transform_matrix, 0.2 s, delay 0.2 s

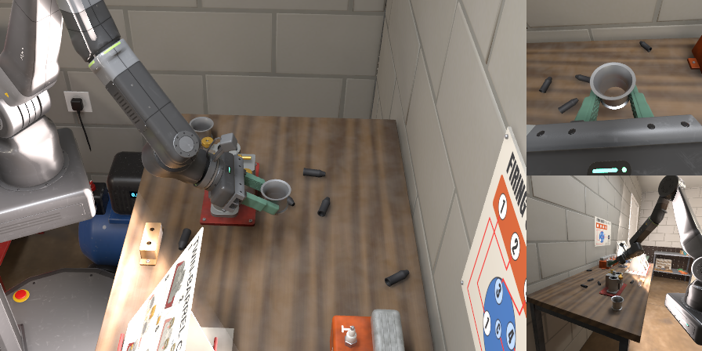R 481 -386 125, 80 -28 -53, -32 -95 0, 41. Base. Camera 116 -1260 1028, 28 69 -67, 93 -37 0
matrix: 0.506 -0.324 0.799 0.481 -0.170 -0.946 -0.276 -0.386 0.846 0.004 -0.534 0.125; gripper: 0.041
base: 0.000 0.000 0.000

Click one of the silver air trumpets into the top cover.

matrix: 0.513 -0.281 0.811 0.443 -0.152 -0.960 -0.236 -0.303 0.845 -0.002 -0.535 0.154; gripper: 0.032
